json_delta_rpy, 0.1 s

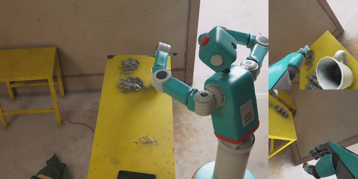R 448 -268 689, 22 -4 -97, 96 -16 22, 22, tips 10 15 82, 14 46 82, 3 47 83, -8 47 81, -18 49 72. L 525 -24 650, 0 1 -100, -91 42 0, 19, tips 36 -68 49, 17 -94 64, 3 -101 68, -12 -95 64, -26 -82 55. Camera -598 1127 1857, 57 -50 -65, -67 -74 -2

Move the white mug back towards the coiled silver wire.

{"right": {"position": {"x": -1.4, "y": -5.6, "z": -0.1}, "rotation": {"roll": -0.3, "pitch": 0.1, "yaw": -0.4}}}
